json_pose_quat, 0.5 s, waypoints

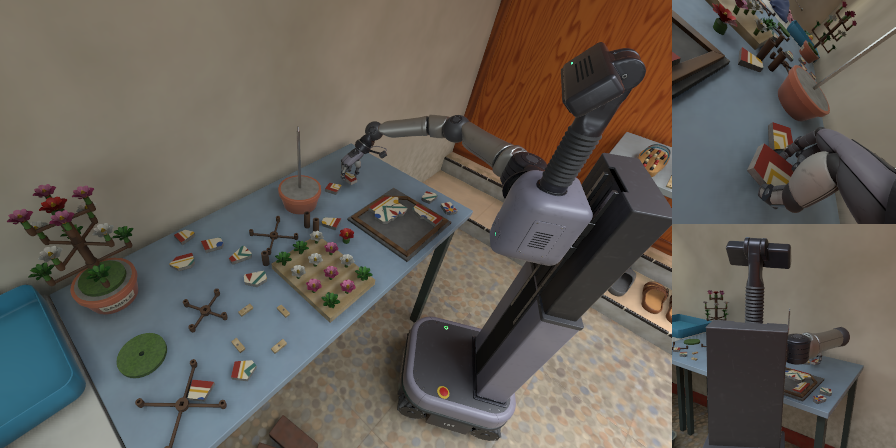R 611 -325 40, 0 0 -100, 76 65 -1, 22, tips 13 15 104, 13 62 105, 6 36 58, -8 34 52. Base. Camera 406 793 867, 16 -70 -69, -96 -26 5
{"arm": {"position": [0.611, -0.325, 0.040], "rotation": [0.001, -0.417, -0.909, 0.003], "gripper": 0.022, "thumb": [0.013, 0.015, 0.104], "index": [0.013, 0.062, 0.105], "middle": [0.006, 0.036, 0.058], "ring": [-0.008, 0.034, 0.052]}, "base": [0.000, 0.000, 0.000]}

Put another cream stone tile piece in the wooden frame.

{"arm": {"position": [0.572, -0.263, 0.067], "rotation": [0.001, -0.639, -0.770, 0.001], "gripper": 0.008, "thumb": [0.014, 0.028, 0.102], "index": [0.014, 0.047, 0.102], "middle": [0.006, 0.036, 0.055], "ring": [-0.008, 0.034, 0.049]}}
